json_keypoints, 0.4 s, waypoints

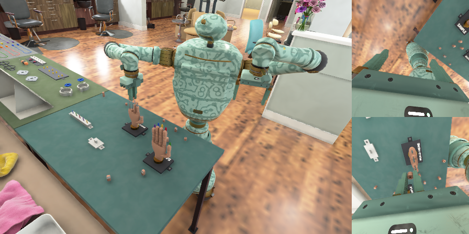R 379 -326 229, 0 -1 -100, -93 37 0, 15. L 391 223 343, 0 1 -100, 0 -100 -1, 110. Base. Camera 1187 72 749, -80 -16 -58, -25 97 7
{"right": {"points": [379.0, -324.8, 349.3, 395.2, -332.4, 229.3, 362.7, -319.3, 229.2]}, "left": {"points": [390.9, 222.2, 463.2, 390.6, 158.0, 342.7, 390.7, 288.0, 343.6]}, "base": [0.0, 0.0, 0.000]}

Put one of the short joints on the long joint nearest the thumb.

{"right": {"points": [371.7, -304.5, 341.3, 386.1, -310.3, 221.2, 356.4, -298.4, 221.3]}, "left": {"points": [390.7, 222.0, 463.1, 390.6, 157.8, 342.7, 390.6, 287.7, 343.6]}, "base": [-0.1, -0.1, 0.000]}
